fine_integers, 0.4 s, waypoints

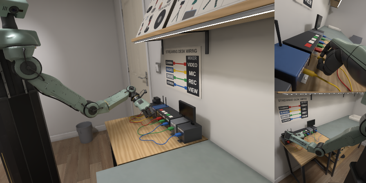R 515 508 32, 42 9 -91, 65 -73 23, 0, tips 22 50 129, 24 75 130, 8 54 76, -13 52 67. Base. Camera 939 -498 504, -45 86 -24, 89 44 -10
51548,50775,3188,27723,11225,6567,0,2246,5028,12856,2365,7466,13045,806,5401,7557,-1338,5218,6684,0,0,0

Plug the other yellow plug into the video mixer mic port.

51887,51325,3409,27679,11238,6401,43,2404,5453,12628,2412,7051,12848,806,5403,7547,-1337,5227,6687,7,1,-1
